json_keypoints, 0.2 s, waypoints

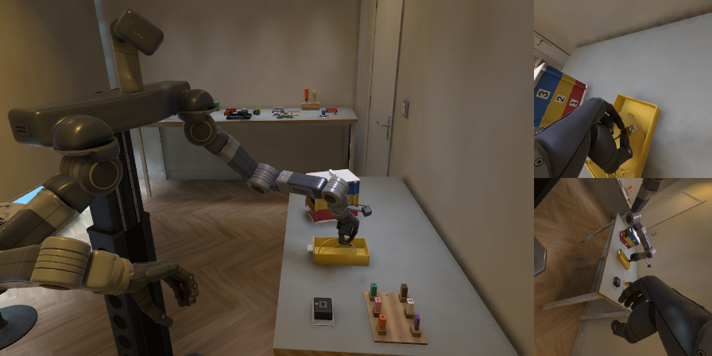R 357 -312 1092, 42 13 -90, -4 99 13, 33, tips 15 23 124, 21 71 126, 4 71 125, -12 71 121, -28 74 109. L 545 339 902, -9 -15 -98, -29 -94 17, 4, tips 18 -33 107, 18 -59 108, 6 -45 62, -10 -43 56, -22 -42 51. Base. Camera 762 -733 1570, -40 84 -36, 91 41 -4
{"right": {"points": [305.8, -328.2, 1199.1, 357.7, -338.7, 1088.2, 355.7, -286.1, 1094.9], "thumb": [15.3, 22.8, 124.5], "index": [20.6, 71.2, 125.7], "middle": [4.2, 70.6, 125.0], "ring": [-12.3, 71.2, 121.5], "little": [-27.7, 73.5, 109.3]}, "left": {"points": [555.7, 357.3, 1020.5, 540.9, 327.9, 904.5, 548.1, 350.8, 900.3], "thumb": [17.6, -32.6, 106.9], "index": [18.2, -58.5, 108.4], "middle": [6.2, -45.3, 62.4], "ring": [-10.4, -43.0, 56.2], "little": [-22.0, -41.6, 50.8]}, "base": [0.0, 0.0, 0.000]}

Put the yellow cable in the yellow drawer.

{"right": {"points": [306.5, -328.5, 1199.5, 358.0, -338.3, 1088.3, 355.7, -285.8, 1095.3], "thumb": [15.8, 23.6, 124.2], "middle": [4.2, 70.7, 124.9], "ring": [-13.0, 71.4, 121.2], "little": [-27.2, 73.6, 109.1]}, "left": {"points": [551.6, 365.9, 1010.6, 537.6, 338.9, 894.1, 543.1, 357.9, 890.7], "thumb": [18.0, -38.6, 103.0], "index": [19.3, -50.2, 104.4], "middle": [6.3, -44.6, 62.9], "ring": [-10.7, -42.4, 55.8], "little": [-21.6, -41.6, 50.8]}, "base": [0.1, -0.6, 0.000]}
